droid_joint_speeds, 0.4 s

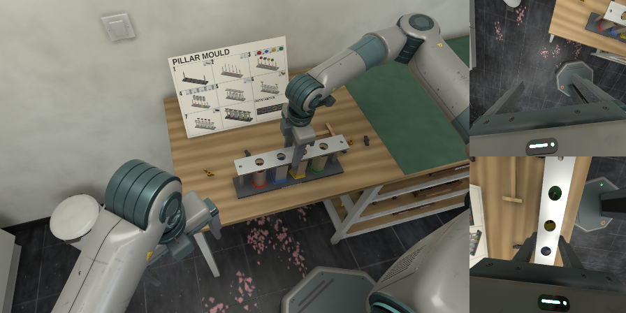R joints 98 26 -94 114 -84 87 21, 520 -64 141, 0 0 -100, -92 40 0, 56. L joints 113 67 -76 126 -60 112 -115, 402 359 330, 0 0 -100, 0 -100 0, 128. Torso joints 698. Base. Camera 206 358 897, 46 -31 -83, -61 -79 -5

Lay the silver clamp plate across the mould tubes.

[-0.06, 0.00, -0.04, 0.02, -0.10, -0.04, 0.04, 0.64, 0.00, 0.00, 0.00, 0.00, 0.00, 0.00, 0.00, 0.00, 0.000, 0.000, 0.000, 0.000]
